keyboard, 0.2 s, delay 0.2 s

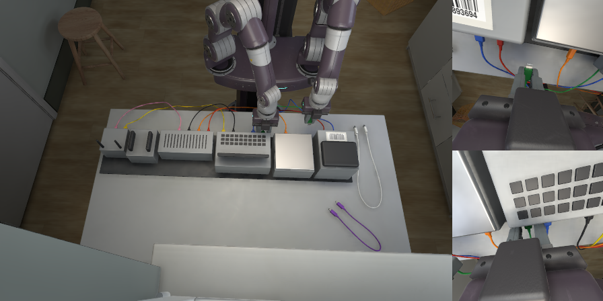R 126 1091 567, 0 99 -11, -100 1 5, 28. L 307 1057 605, 0 100 0, -100 0 4, 15. Base. Camera 1139, -2 91 41, 100 2 0

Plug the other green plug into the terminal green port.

R> a8 r34 w3 x16 L> a26 f8 s4 x9
